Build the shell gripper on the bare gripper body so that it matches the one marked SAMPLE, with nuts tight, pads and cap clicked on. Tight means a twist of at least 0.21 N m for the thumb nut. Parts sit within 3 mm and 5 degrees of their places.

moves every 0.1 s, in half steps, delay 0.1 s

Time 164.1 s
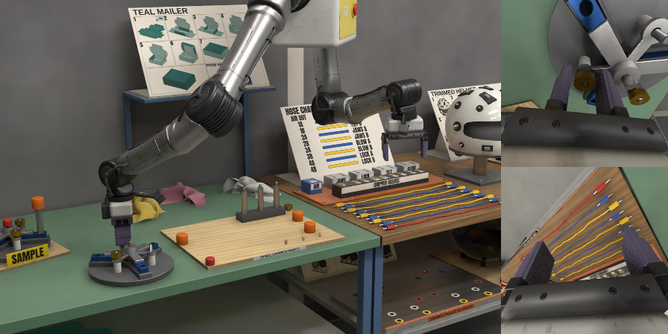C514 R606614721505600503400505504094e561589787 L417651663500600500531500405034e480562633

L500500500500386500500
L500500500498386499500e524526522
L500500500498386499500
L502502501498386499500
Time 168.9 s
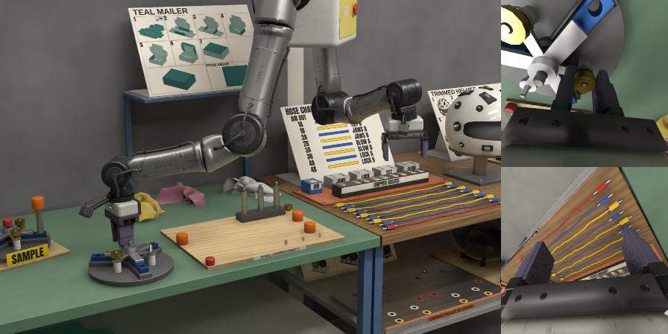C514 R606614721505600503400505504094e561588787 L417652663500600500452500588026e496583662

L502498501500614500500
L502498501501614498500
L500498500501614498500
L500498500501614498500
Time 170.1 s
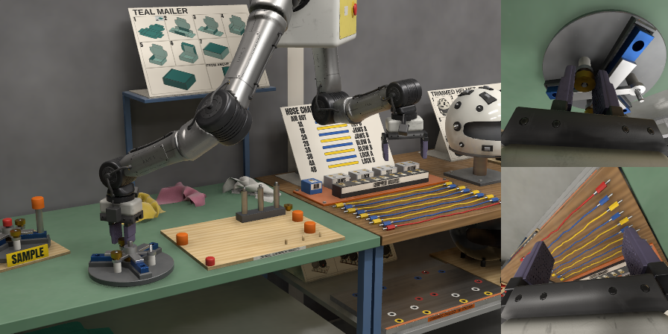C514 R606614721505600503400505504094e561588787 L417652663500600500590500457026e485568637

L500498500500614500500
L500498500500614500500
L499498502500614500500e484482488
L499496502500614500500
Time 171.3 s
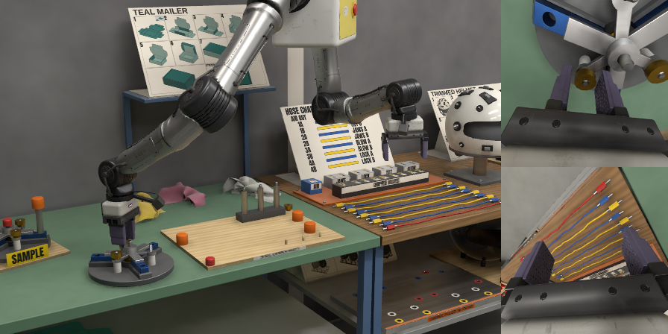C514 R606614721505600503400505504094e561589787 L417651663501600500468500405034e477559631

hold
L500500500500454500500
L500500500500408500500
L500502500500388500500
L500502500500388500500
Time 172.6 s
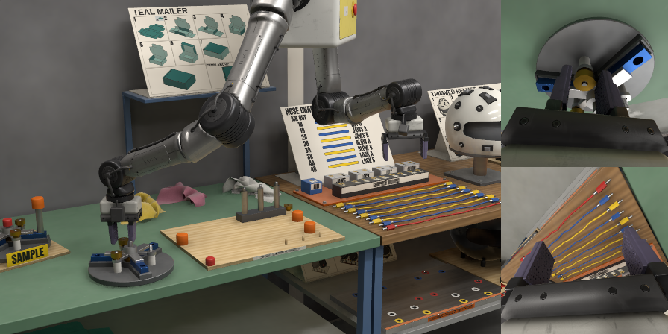C514 R606614721505600503400505504094e561589787 L417651663500600500600500507034e487570639

L500500500500388500500
L502502501500388500500
L500500500498388499500
L498500499498388499500
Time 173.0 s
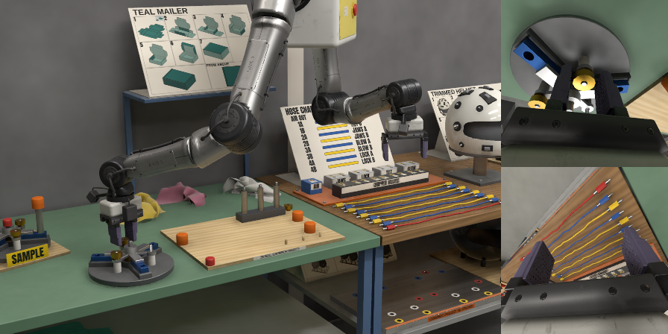C514 R606614721505600503400505504094e561589787 L417651663501600501563499578034e492576646

L500500500497388501500
L502502501499388502500
L500502500500388500500
L500500500500388500500
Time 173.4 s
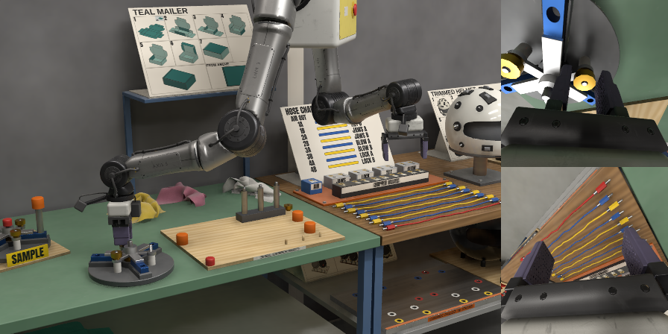C514 R606614721505600503400505504094e561589787 L417651663500600500485500599034e495581655

L497498501498388499500
L499500502498388499500
L499500502498390499500
L500500500497390501500
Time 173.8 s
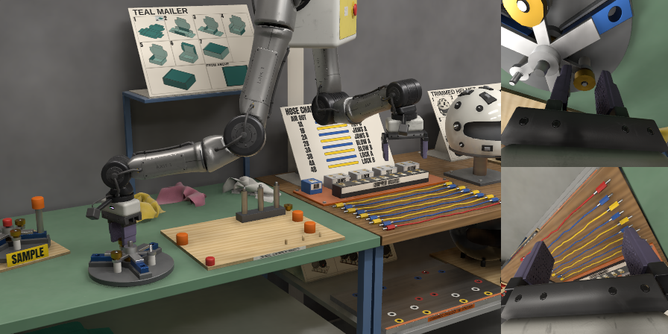C514 R606614721505600503400505504094e561589787 L417651663501600501417500556034e496585667

L500500500499388502500
L500500500500388500500
L500500500500388500500
L500500500498396499500
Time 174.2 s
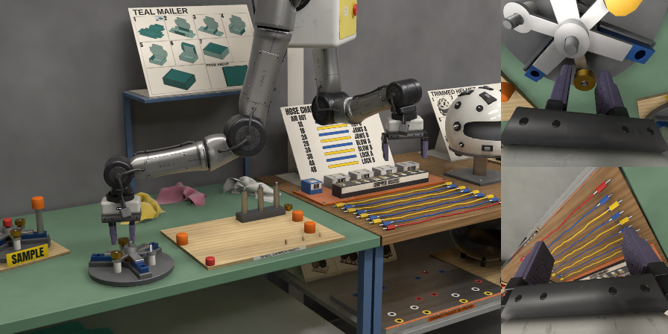C514 R606614721505600503400505504094e561589787 L417651663500600501402500478034e495586679

L500500500498434499500
L499500502498476499500
hold
L500500500500500500485
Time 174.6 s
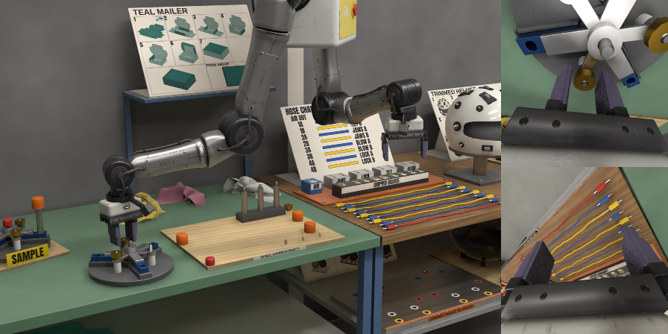C514 R606614721505600503400505504094e561589787 L417651663501600500425501434034e493586687

hold
hold
hold
hold
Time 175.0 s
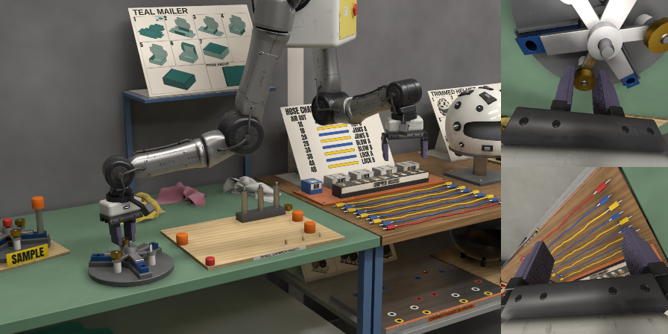C514 R606614721505600503400505504094e561589787 L417651663501600500425501434027e493586687

hold
L500500500500508500491
L500500500500546500500
L500500500500588500500
L500500500500610500500
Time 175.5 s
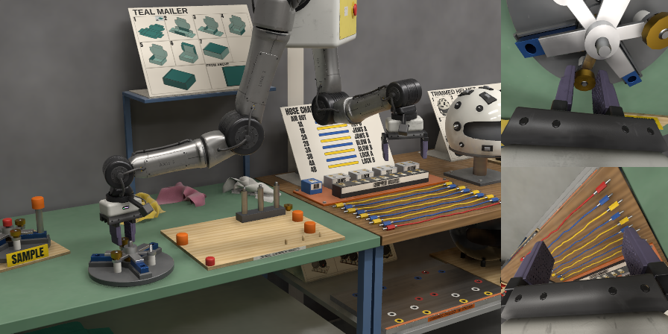C514 R606614721505600503400505504094e561589787 L417651663501600500417501444026e493586685

L500500500502614501500e514496436
L500500500502612501500
L500500500500612500500
L500500500500612500500
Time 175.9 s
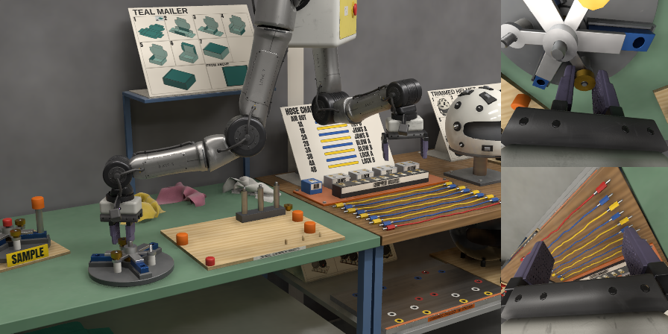C514 R606614721505600503400505504094e561588787 L417651663501600500402501522026e496586673

L500500500502612501500
L500498500502612501500
L499498502500612500500
L499498502500614500500
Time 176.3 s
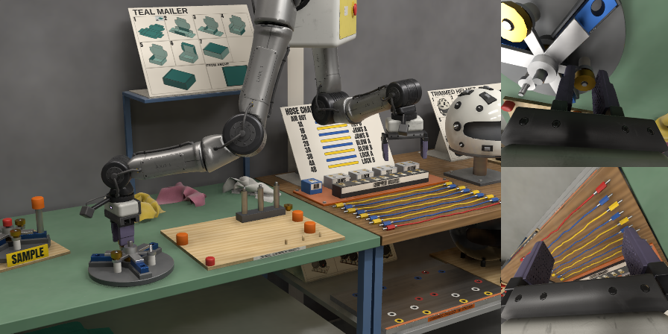C514 R606614721505600503400505504094e561589787 L417651663500600500450500586026e496583661

L499498502500614500500
L499498502500612500500
L499498502501612498500
L499498502501612498500
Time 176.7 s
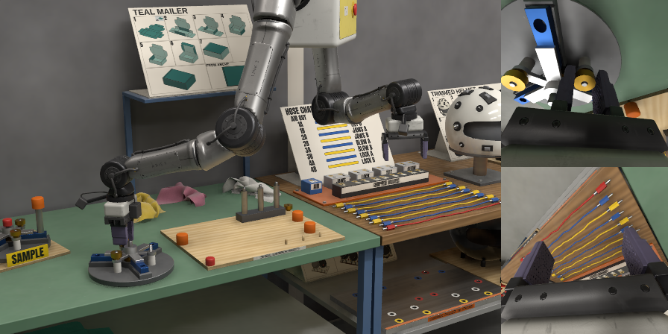C514 R606614721505600503400505504094e561589787 L417652663500600500530500595026e493578650

L499498502503612499500
L499498502503612499500
L499498502500612500500
L499498502500612500500
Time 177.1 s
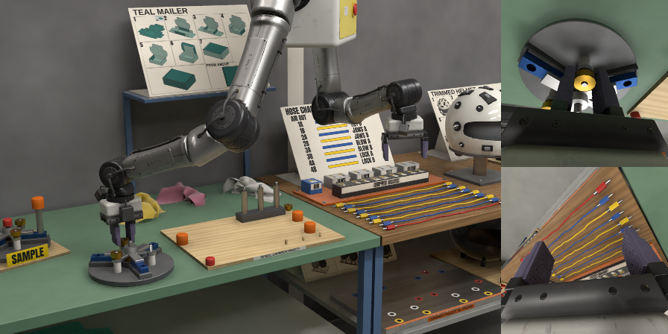C514 R606614721505600503400505504094e561589787 L417652663500600500590500543026e489573642

L499498502500612500500
L499498502500612500500
L499498502501614498500
L499498502501614498500
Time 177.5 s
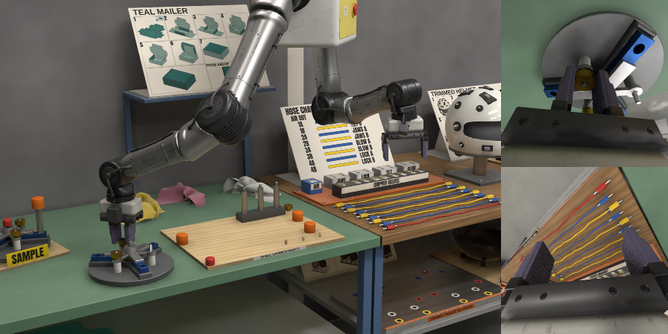C514 R606614721505600503400505504094e561589787 L417652663500600500593500463026e484567636

L500498500500606500500
L500498500502570501500
L500498500500530500490
L500498500500506500490
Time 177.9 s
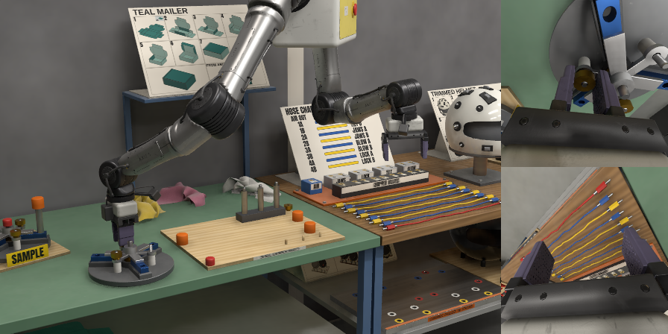C514 R606614721505600503400505504094e561589787 L417652663500600500549500413027e481563633

L497498501500502500490
L499498502500500500500
hold
hold
hold
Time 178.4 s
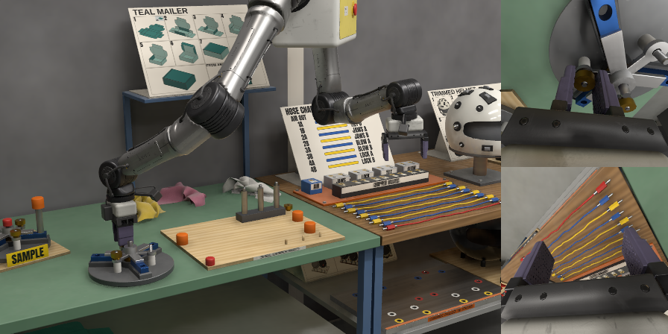C514 R606614721505600503400505504094e561589787 L417652663501600500546500411027e480563633

L498498499500528500500
L500498500500554500500
L498498499500542500500
L499498502500518500500
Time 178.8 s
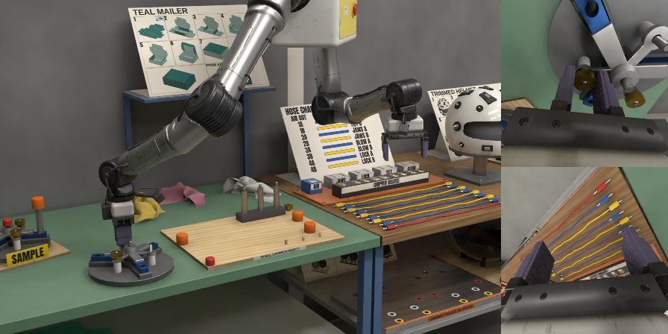C514 R606614721505600503400505504094e561589787 L417652663501600500526500403027e479562633

hold
hold
L499498502500504500515
L500498500500504500508
hold
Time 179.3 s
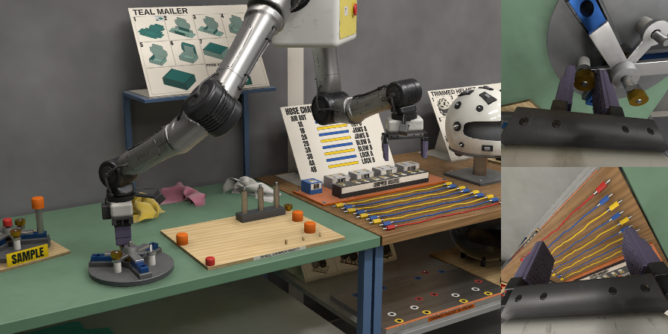C514 R606614721505600503400505504094e561589787 L417652663501600500523500403026e479562633

L500500500
L500492500
L500474500
L507450504500498500500e512482472
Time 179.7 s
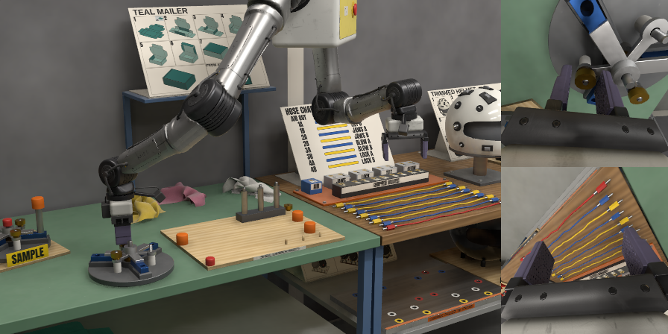C514 R606614721505600503400505504094e561589787 L417650663501600500521500402034e479561632

L520428517500496500500
L546422540500490500508
L571432565500486500500
L591450582501482498500
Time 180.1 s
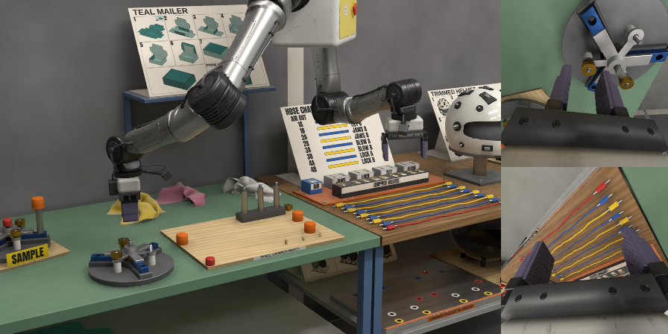C514 R606614721505600503400505504094e561588787 L423635669500600500526500404034e482556625

L597464590501480498500
L601472592501478498500
L602480593500478500500e540542522
L602484593500478500500e546550533
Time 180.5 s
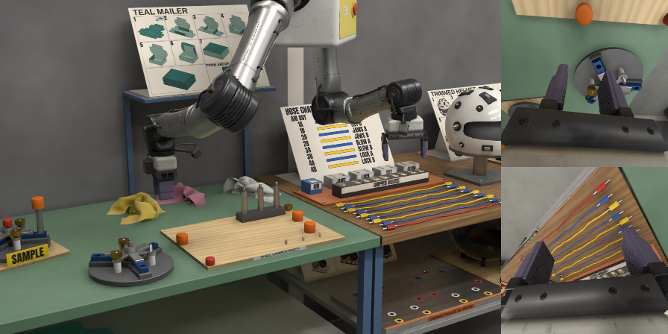C514 R606614721505600503400505504094e561588787 L444628687500600500540500408042e489558623

L602488593501478498500e545554542
L601492592501480498500
L602496593500480500500
L604498594500478500500
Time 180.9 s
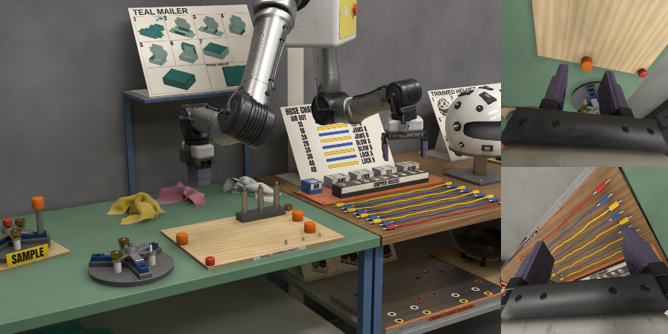C514 R606614721505600503400505504094e561589787 L466625706500600500554500416042e498569631

L602500593501478498500
L601504592501480498500e567550579
L601506592500480500500
L602512591500480500500
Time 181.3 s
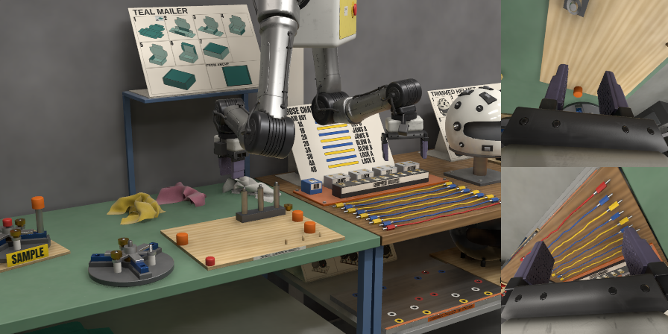C514 R606614721505600503400505504094e561589787 L487626726500600500566500425042e510580646

L600516589500480500500
L600520589498478499500
L599526591500478500500
L597540587500480500500
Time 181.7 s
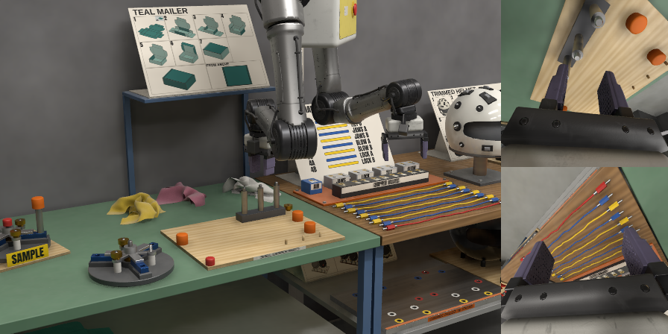C514 R606614721505600503400505504094e561589787 L509629745500600500577499437042e525586663

L589556580500482500500
L567570560501488498500
L538584533501494498500
L513582510
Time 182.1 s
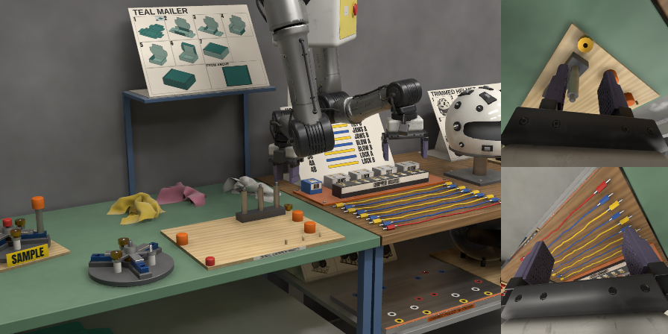C514 R606614722505600503400505504094e561588787 L525642760501600500584499446042e537587679

L500564500
L498538499
L500516500
hold
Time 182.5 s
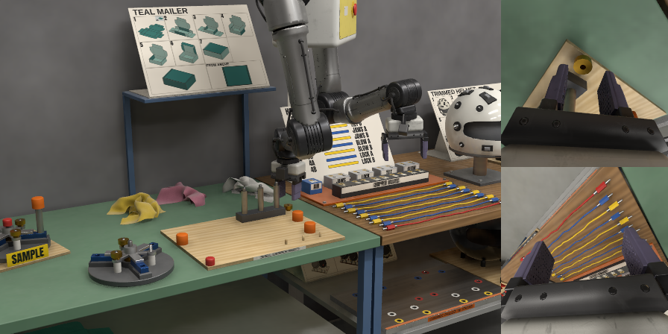C514 R606614721505600503400505504094e561589787 L526654761501600500584499446042e537588682

L498500499
hold
hold
hold
L499518502
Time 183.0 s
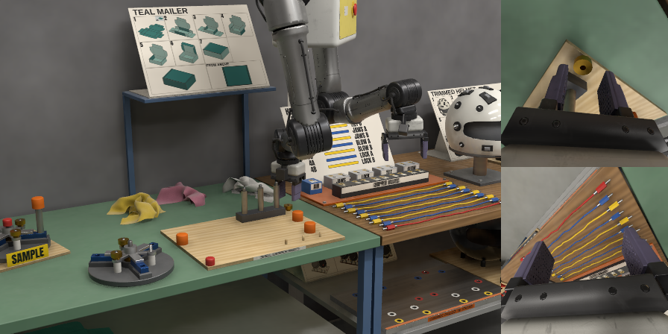C514 R606614721505600503400505504094e561589787 L526654761501600500584499446042e537588682

L500536504502498501500
L500540504
L499534502
L498522499
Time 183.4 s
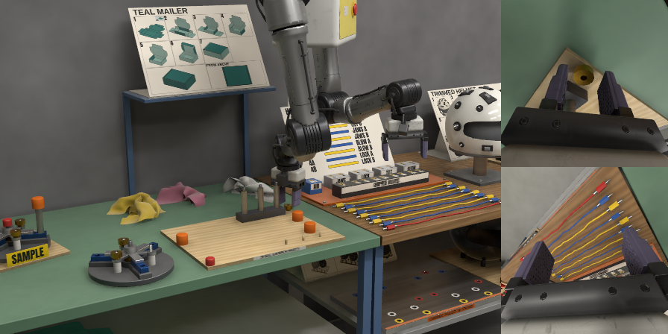C514 R606614721505600503400505504094e561589787 L526660761500600501585500447042e536588684

hold
hold
L500500500500500500460
L500500500499502502460
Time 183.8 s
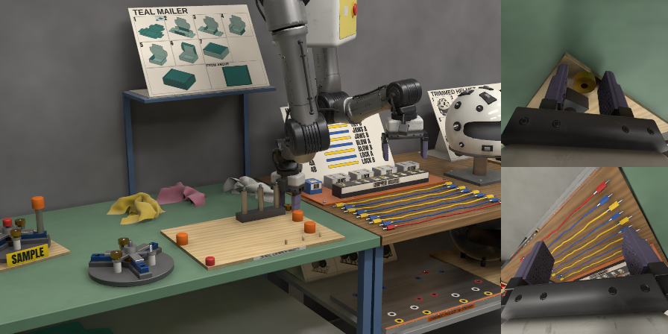C514 R606614721505600503400505504094e561589787 L526662761500600501585500447042e535588685

L500500500499500502460
L502500501500500500461
hold
L500500500
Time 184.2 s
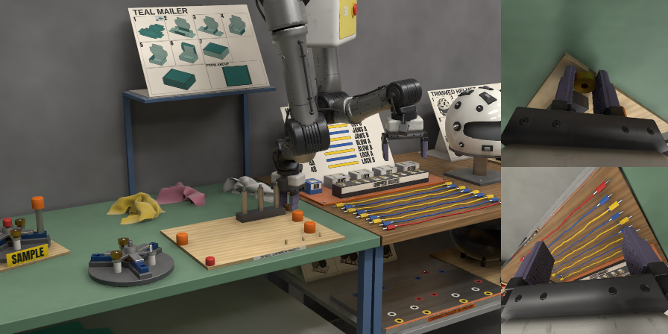C514 R606614721505600503400505504094e561589787 L526662761500600500584500446027e535588685

L500498500
L500492500
L500484500
L500480500
L500482500
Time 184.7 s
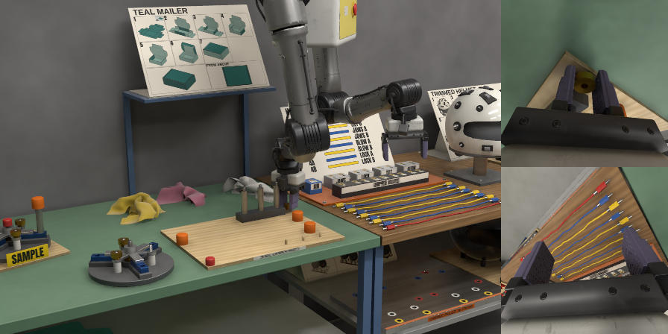C514 R606614721505600503400505504094e561589787 L526661761500600500584500446026e536588684

L500490500
hold
hold
L500482500
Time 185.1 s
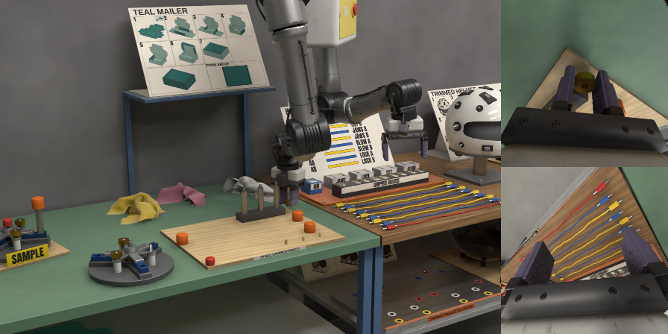C514 R606614721505600503400505504094e561589787 L526658761500600500584500446026e536588684

L500458500
L498424499
L496398495498498499500e522494483
L481386477498488499500
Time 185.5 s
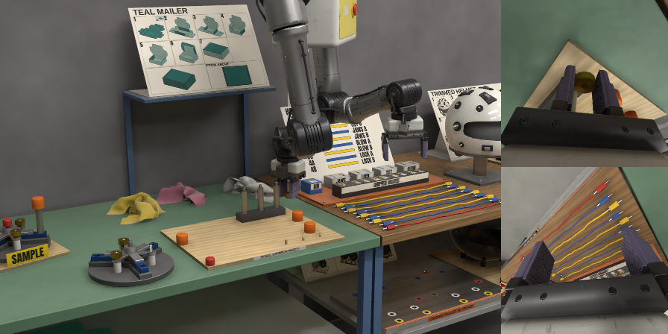C514 R606614721505600503400505504094e561589787 L526650761500600501584500446026e537588681

L463390454500478500500
L440412426500466500500
L425436407499456502500
L420458397497450501500
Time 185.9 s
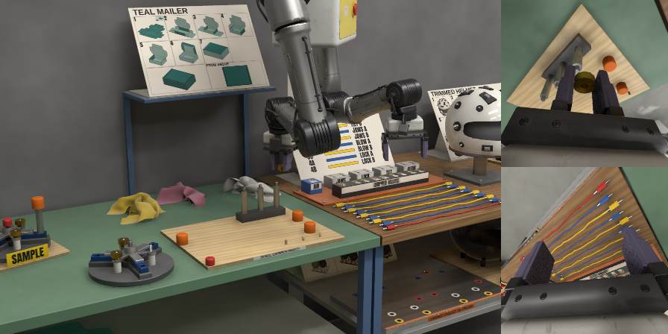C514 R606614721505600503400505504094e561588787 L518627752500600501591500459026e541586673

L417474395498450499500
L413486393500450500500
L412492392499448502500
L413498393499448502500e504484455
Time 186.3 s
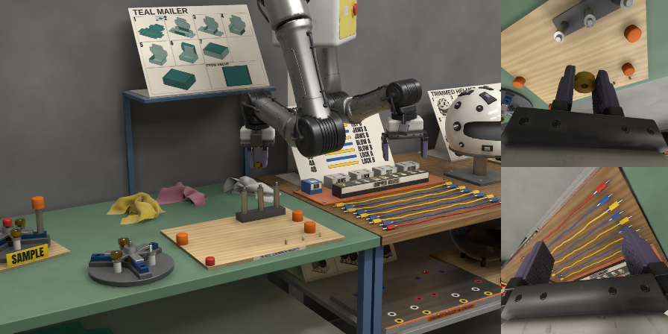C514 R606614721505600503400505504094e561588787 L501621731501600501600499494026e541583659

L413504393500448500500e502486462
L413508393500448500500e497488467
L413512393499448502500e491490473
L413518393497450501500e486494480
